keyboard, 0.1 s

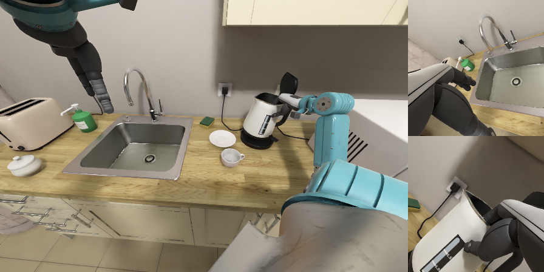R 308 301 534, -18 89 42, -14 -45 88, 0, tips 16 38 124, 20 53 123, 5 51 125. L -212 113 268, 0 100 0, 66 0 -75, 96, tips 15 12 123, 21 -106 124, 4 -106 125. Camera 500, 0 63 78, 100 0 0

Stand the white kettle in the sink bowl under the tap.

R> a4 r3 q1
